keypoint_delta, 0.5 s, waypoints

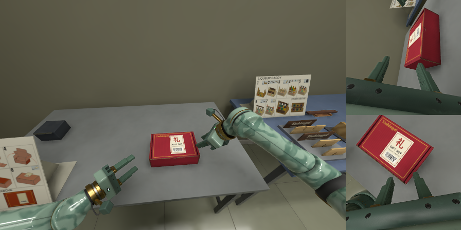R 128 420 314, -41 86 30, 59 0 81, 43. L -161 449 225, 65 13 75, 1 98 -17, 60. Base. Camera 602, 0 65 76, 100 0 0

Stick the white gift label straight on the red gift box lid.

R579485483491500485510500513 L500500500 B500500500
